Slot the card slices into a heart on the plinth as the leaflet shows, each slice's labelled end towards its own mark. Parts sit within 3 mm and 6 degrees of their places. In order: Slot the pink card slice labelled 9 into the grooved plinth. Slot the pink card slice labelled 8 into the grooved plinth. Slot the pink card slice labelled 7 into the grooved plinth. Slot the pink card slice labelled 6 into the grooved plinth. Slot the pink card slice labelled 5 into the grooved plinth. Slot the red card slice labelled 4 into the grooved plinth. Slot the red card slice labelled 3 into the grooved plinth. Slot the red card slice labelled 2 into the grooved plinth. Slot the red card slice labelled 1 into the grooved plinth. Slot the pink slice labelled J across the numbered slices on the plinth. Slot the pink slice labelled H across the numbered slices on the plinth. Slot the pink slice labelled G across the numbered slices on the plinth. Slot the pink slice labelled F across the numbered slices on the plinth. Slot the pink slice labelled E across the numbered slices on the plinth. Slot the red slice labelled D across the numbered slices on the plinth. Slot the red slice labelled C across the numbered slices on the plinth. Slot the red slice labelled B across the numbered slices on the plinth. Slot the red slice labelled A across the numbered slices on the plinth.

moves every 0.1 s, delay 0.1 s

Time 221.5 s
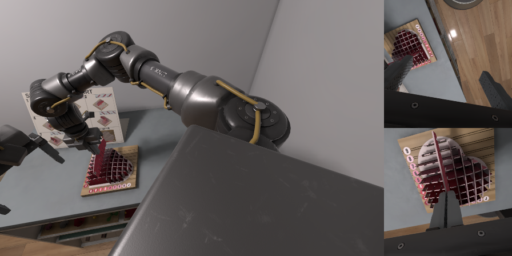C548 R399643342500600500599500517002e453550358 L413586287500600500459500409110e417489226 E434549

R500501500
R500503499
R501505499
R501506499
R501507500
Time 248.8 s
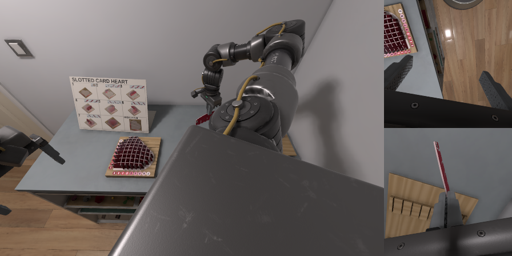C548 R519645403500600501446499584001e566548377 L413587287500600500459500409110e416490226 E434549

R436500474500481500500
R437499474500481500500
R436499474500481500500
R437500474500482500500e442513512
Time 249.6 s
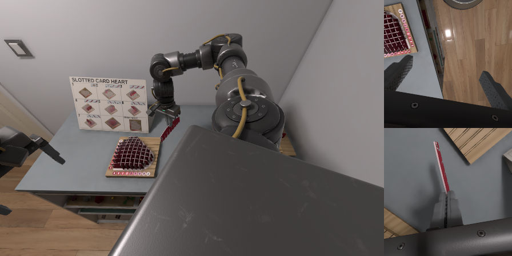C548 R469645382500600500411500546001e526559388 L413587287500600500459500409110e416490226 E434549

R437499474500481500500e430484492
R437499473500481500500e431483486
R438500474500481501500e434488483
R438498475500482501500
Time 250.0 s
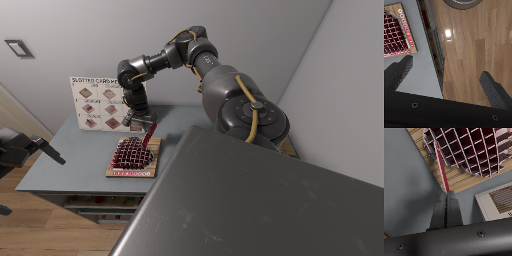C548 R444646372500600500402500522001e498553385 L413587286500600500458500409110e416490226 E434549

R441499475500486500500
R446500476500492500500e446497473
R458500482500496501500e460494477
R470499488e472494482 Le501501499
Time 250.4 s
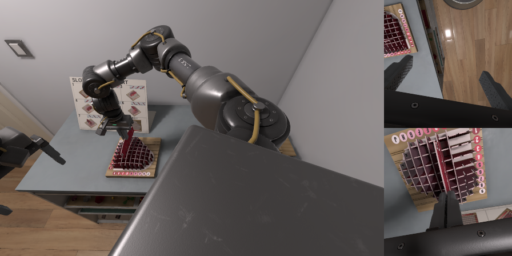C548 R421646362500600500400500503001e474551375 L413587287500600500459500409110e416490226 E434549

R485499494
hold
hold
hold
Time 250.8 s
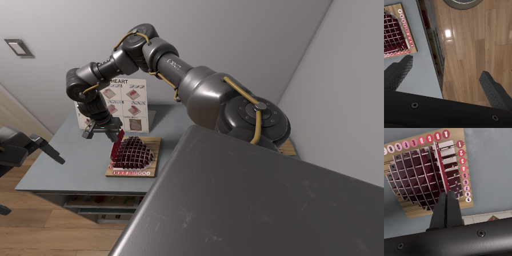C548 R413645359499600500400499501001e467549371 L413586287500600500459500409110e417490226 E434549

hold
R500502499
R501504500500501499500
R502505501
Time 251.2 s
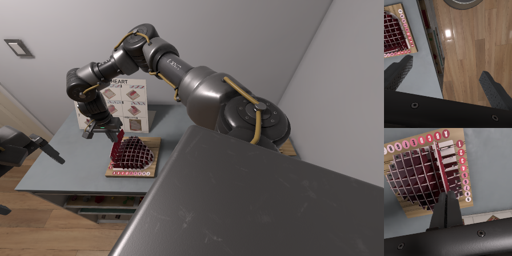C548 R413645359499600500400499501001e467549371 L413586287500600500459500409110e416490226 E434549

R501505501
R500506500
R500506500
R500506500
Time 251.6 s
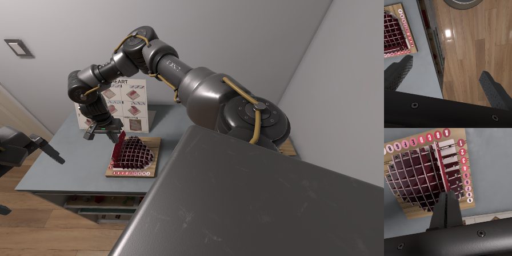C548 R413647359500600500400500502001e466551370 L413586287500600500459500409110e416490226 E434549

R500506500
R501507499
R501506499
R500506500
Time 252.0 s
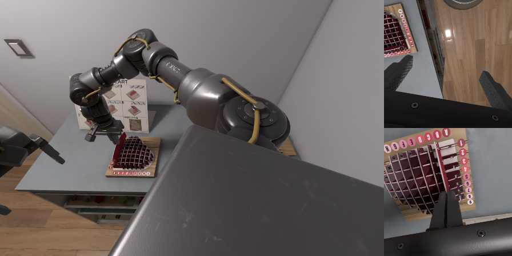C548 R413650359500600500400500502001e466552370 L413586287500600500459500409110e416490226 E434549

R500505500
R500506500
R500506500
R500506500
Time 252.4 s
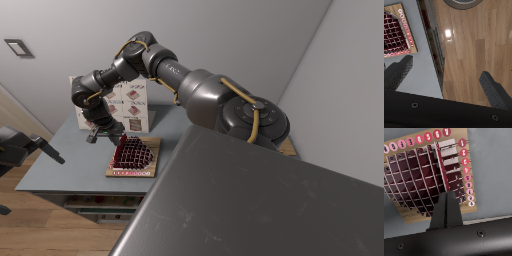C548 R413652359500600500400500502001e466554370 L413586287500600500459500409110e416490226 E434549

R500506500
R500506500
R500506500
R500506499
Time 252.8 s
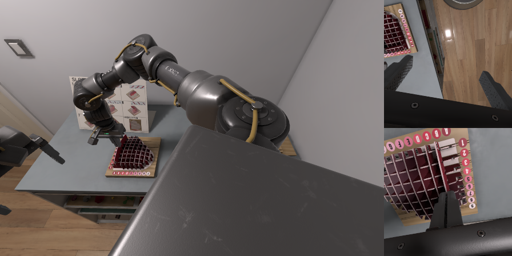C548 R413655360500600500400500502001e465555369 L413586287500600500459500409110e416490226 E434549

R500506499
R500506500
R500506500
R500506500
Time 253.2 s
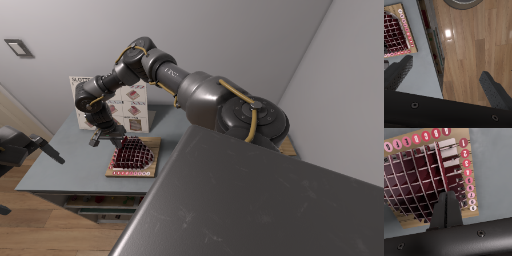C548 R413657359500600500400500502001e465557369 L413586287500600500459500409110e416490226 E434549

R500506499
R500506500
R500506500
R500505500500500500510
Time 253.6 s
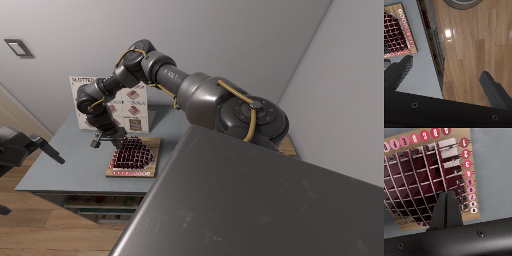C548 R413660359500600500400500502001e465559369 L413586287500600500459500409110e416490226 E434549

R500502499500500500507
hold
hold
hold
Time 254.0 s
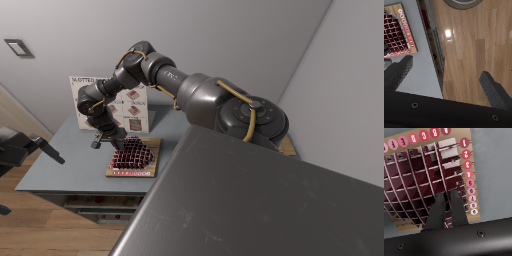C548 R413661359500600500400500502007e464559368 L413586287500600500459500409110e416490226 E434549

hold
hold
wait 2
R501489501
R505478501500502500500
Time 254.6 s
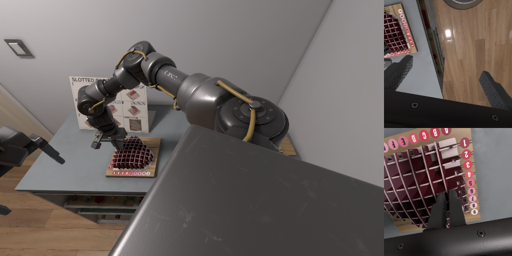C548 R413661359500600500400500502007e464559368 L413586287500600500459500409110e416490226 E434549

R522471504500505500500
R543473507500508500517
R562481511500511500500
R570491513500513500500
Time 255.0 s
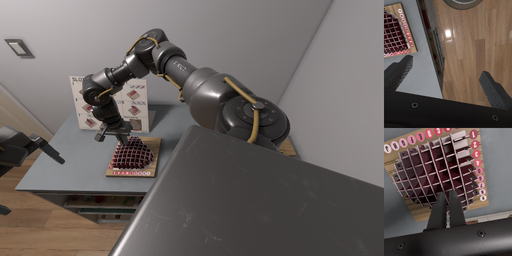C548 R424651361500600500400500510009e473553375 L413586287500600500459500409110e417490226 E434549

R573497513500514500500
R573500513500515499500
R574500512500517499500
R573500512500518499500
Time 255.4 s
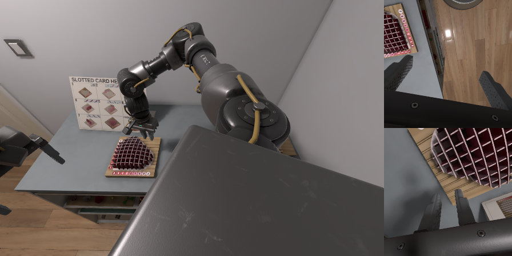C549 R452649366500600500404500529024e499552385 L413586286500600500459500409110e416490226 E434549

R574500512499519500500
R574500512499520500500
R574500512500521500500
R573500512500521499500
